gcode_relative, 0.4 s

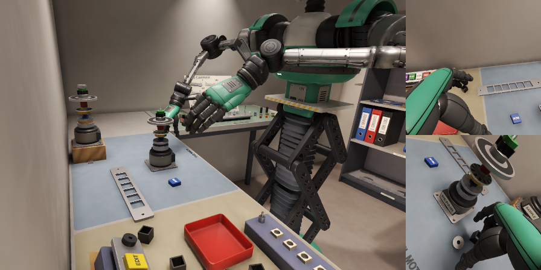R 455 -262 73, 0 2 -100, 90 45 1, 60, tips 15 -7 124, 15 93 126, 6 44 75, -10 41 66, -22 39 59. L 507 135 252, 13 -46 -88, -97 -26 0, 96, tips 15 12 123, 21 -106 124, 4 -106 125, -13 -107 122, -28 -104 102. Base. Camera 798 660 408, -46 -83 -31, -88 47 5

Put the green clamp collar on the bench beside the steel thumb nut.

T1 G91 G1 X-0.3 Y1.1 Z68.5 A4.9 B0.3 C-17.3 S41.3
T1 M100 (thumb) 0.5 4.7 -0.7
T1 M100 (index) 1.1 -13.8 -17.7
